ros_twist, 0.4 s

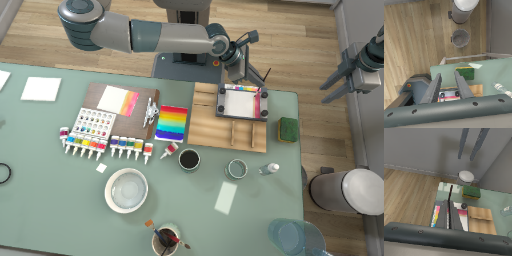R 449 341 135, 1 71 -70, 100 0 2, 5. L 496 544 178, 0 0 -100, 100 4 0, 40. Base. Camera 863 145 770, -31 -5 -95, -12 99 -1

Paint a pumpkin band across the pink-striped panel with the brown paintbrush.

right_twist: {linear: {x: -0.008, y: -0.001, z: 0.010}, angular: {x: 0.00, y: 0.00, z: 0.00}}
right_gripper: {position: 0.000}
left_twist: {linear: {x: 0.000, y: 0.000, z: 0.000}, angular: {x: 0.00, y: 0.00, z: 0.00}}
left_gripper: {position: 0.040}
cmd_vel: {linear: {x: 0.000, y: 0.000}, angular: {z: 0.000}}
